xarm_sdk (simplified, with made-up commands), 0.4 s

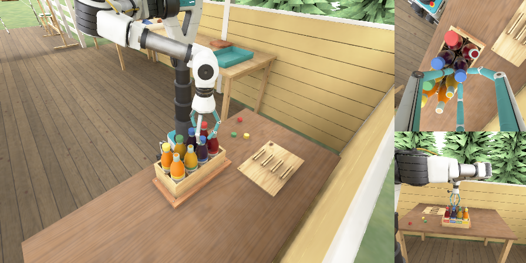R 574 -259 217, 0 0 -100, 99 13 0, 42, tips 0 -27 199, 23 14 200, -24 14 199. Base. Camera 1005 -591 721, -62 44 -66, 57 82 2
arm.set_servo_cartesian([574.5, -258.5, 216.5, -180.0, -0.1, 97.4])
arm.set_gripper_position(202)
arm.move_thumb(0.0, -27.3, 199.3)
arm.move_index(23.5, 13.6, 199.6)
arm.move_middle(-23.5, 13.7, 199.3)
base.move(0.0, 0.0, 0.0)

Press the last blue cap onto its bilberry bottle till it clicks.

arm.set_servo_cartesian([575.1, -258.3, 214.9, -180.0, -0.1, 97.4])
arm.set_gripper_position(160)
arm.move_thumb(0.0, -23.3, 199.3)
arm.move_index(18.5, 10.6, 199.6)
arm.move_middle(-19.5, 11.7, 199.3)
base.move(0.0, -0.1, 0.0)
